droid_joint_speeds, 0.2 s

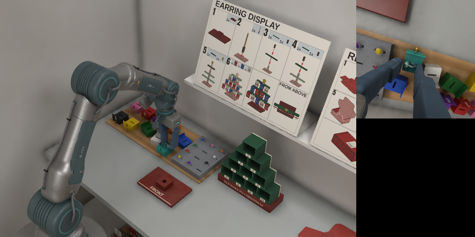R joints -7 27 100 2 51 6, 572 76 47, 1 3 -100, -1 100 3, 32. Torso joints 26. Base. Camera -416 -935 1277, 57 54 -62, 69 -72 0

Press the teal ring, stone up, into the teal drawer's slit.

[0.00, -0.03, -0.07, -0.04, 0.19, 0.03, 0.64, 0.000, 0.000, 0.000, 0.00]
